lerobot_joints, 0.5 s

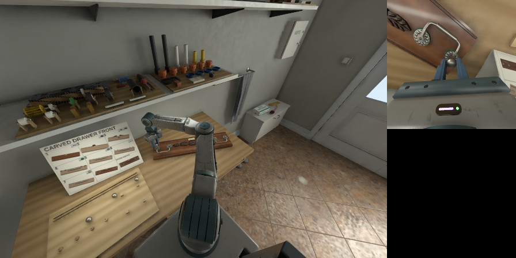R joints 53 90 88 87 -90 89 -157, 629 -122 73, -1 0 -100, -18 98 0, 23. Torso joints 598. Base. Camera -14 94 776, 55 -50 -67, -67 -74 0
{"j1.pos": 53.4, "j2.pos": 90.1, "j3.pos": 88.5, "j4.pos": 86.6, "j5.pos": -89.7, "j6.pos": 88.6, "j7.pos": -157.3, "grip.pos": 21, "t1.pos": 597.6, "forward.pos": 0.0, "left.pos": 0.0, "turn_left.pos": 0.0}

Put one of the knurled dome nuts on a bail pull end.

{"j1.pos": 53.2, "j2.pos": 90.8, "j3.pos": 88.0, "j4.pos": 86.4, "j5.pos": -90.4, "j6.pos": 88.0, "j7.pos": -157.3, "grip.pos": 10, "t1.pos": 592.3, "forward.pos": 0.0, "left.pos": 0.0, "turn_left.pos": 0.0}
